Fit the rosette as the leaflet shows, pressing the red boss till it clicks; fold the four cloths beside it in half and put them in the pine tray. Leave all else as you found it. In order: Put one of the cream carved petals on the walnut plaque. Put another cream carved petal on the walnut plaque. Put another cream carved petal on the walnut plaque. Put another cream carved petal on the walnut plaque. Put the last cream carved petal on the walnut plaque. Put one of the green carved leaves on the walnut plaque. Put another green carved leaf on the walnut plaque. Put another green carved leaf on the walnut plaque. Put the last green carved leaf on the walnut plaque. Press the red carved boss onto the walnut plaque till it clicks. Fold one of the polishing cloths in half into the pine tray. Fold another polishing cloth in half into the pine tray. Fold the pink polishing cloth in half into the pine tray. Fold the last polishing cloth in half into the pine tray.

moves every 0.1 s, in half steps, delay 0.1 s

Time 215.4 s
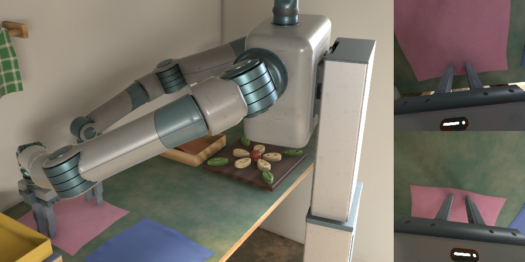C526 R410725583500600500583500444029e478630627 L382725542500600500583500444035e430632475

hold
hold
R504502499498500501490 L502502501500500500490
R504502499498500501490 L502502501500500500490
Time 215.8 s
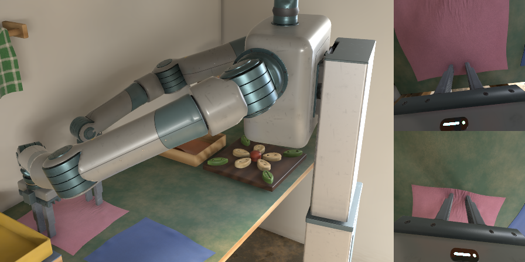C526 R410725583500600500583500444036e478629627 L382725542500600500583500444035e430632475

R504502499500500500495 L502502501500500500496
hold
R504502501500500500495 L502502501500500500493
hold
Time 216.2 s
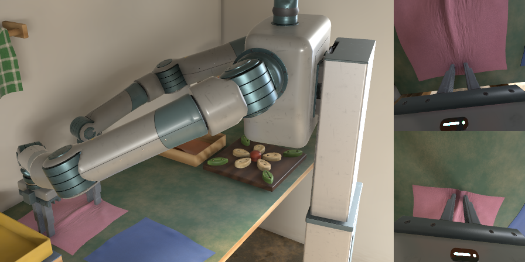C526 R410725583500600500583500444022e478630627 L382725542500600500583500444026e430632475

hold
hold
R502502501500500500494 L504502499500500500492
hold
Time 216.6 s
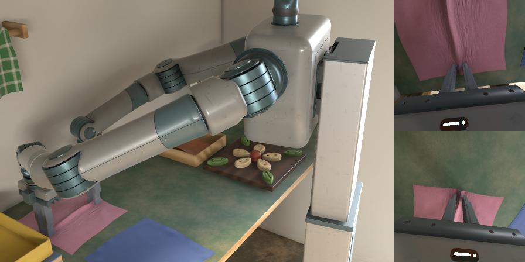C526 R410725583500600500583500444018e478630628 L382725542500600500583500444020e430632476

R504500501500500500494 L504502499500500500494
R504500501500502500494 L504502499500500500494
hold
R504500501500500500495
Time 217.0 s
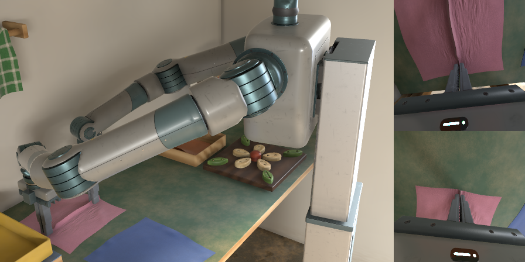C526 R410725583500600500583500444003e478630628 L382725542500600501583500444004e430632475

hold
hold
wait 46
R504494501 L504494499
R504486501 L504486499
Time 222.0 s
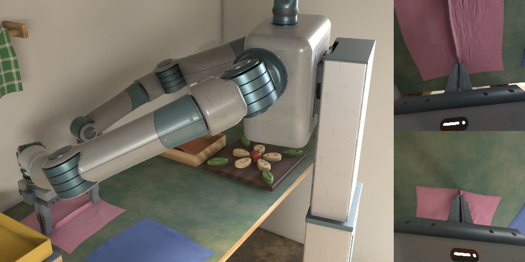C526 R410725583500600500583500444003e478630628 L382725542500600501583500444004e430632475

R504474501 L504474499498500501495
R502462501 L502464499
R502456501 L502456499
R504456501 L502456499500500500500
